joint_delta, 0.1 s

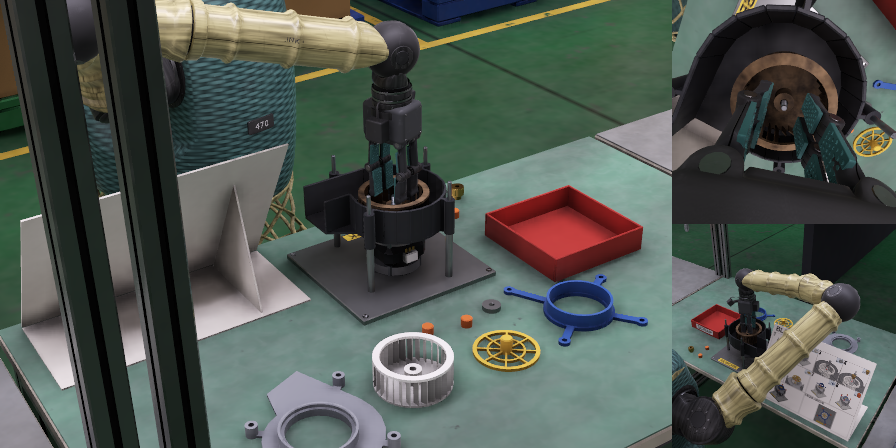R joints 128 33 64 115 -63 -75 -29, 623 -44 160, 0 0 -100, 98 18 0, 36. Torso joints 508. Base. Camera 1816 -1129 987, -68 55 -49, 65 76 -4

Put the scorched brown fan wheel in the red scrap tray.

R483500492509479515509500 T501
